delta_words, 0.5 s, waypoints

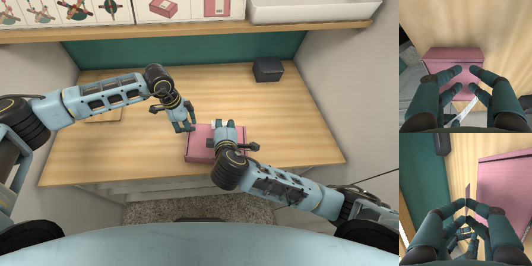R 78 489 305, 6 56 83, -4 83 -56, 0, tips 19 -6 131, 19 6 130, -19 5 130, -19 -6 130. L -39 530 343, 30 95 1, 6 -3 100, 12, tips 19 14 131, 19 -14 131, -19 -13 131, -19 13 131. Base. Head 0 60. Camera 647, 0 86 50, 100 0 0

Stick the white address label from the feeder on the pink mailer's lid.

R left 2 down 37 near 26 tipaway 0t500513494i500483491m500487493r500518490 L right 62 down 5 away 14 tipaway 1 tipleft 8 close 1t500500500i500500500m500500500r500500500 B500500500
